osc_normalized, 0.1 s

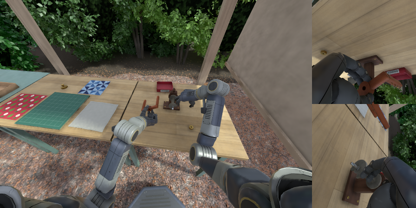R 563 -210 168, 33 -14 -94, 40 91 1, 60, tips 15 9 124, 24 84 126, 7 84 125, -10 40 66, -21 39 59. L 505 14 199, 98 -19 0, 8 41 91, 18, tips 15 -30 124, 24 -62 125, 6 -64 125, -10 -43 56, -22 -42 51. Base. Camera 115 -5 637, 70 -4 -71, -5 -100 0

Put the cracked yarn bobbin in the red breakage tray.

[0.046, 0.064, -0.005, -0.030, -0.054, 0.057, -0.25, 0.000, 0.000, 0.000, 0.000, 0.000, 0.000, 0.000, 0.000, 0.000, 0.000, 0.000, 0.000, 0.000, 0.000, 0.000, 0.058, 0.140, 0.035, -0.050, 0.014, -0.006, 0.92, 0.000, 0.000, 0.000, 0.000, 0.000, 0.000, 0.000, 0.000, 0.000, 0.000, 0.000, 0.000, 0.000, 0.000, 0.000, 0.000, 0.000, 0.000]
